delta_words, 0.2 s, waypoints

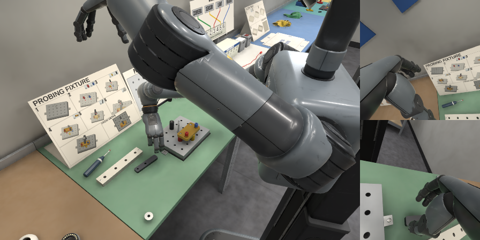R -62 699 708, 1 100 1, 23 1 -97, 43, tips 17 17 124, 26 77 125, 6 77 124, -13 40 67. L -203 250 680, 0 100 0, 98 0 -22, 96, tips 17 13 122, 29 -106 123, 6 -107 125, -18 -107 121. Base. Camera 783, 3 63 78, 100 -4 0

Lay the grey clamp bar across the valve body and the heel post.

R left 27 down 6 near 23 ccw 19 close 1t500500500i500500500m500500500r500500500 L right 0 tipaway 0 B500500500
